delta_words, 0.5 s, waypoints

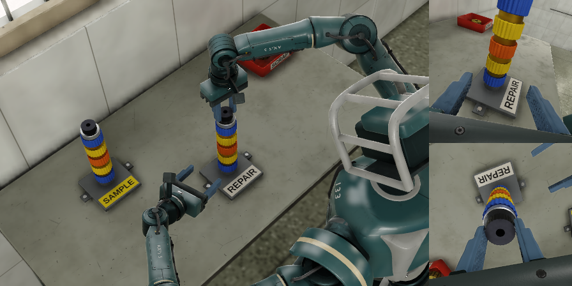R -22 1115 973, 0 100 0, -80 0 -60, 38. L -84 1251 870, 52 26 81, 84 -1 -54, 76. Base. Camera 1375, -3 79 62, 100 4 0

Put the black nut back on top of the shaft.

R right 1 down 3 cw 64 close 37 L right 0 B500500500
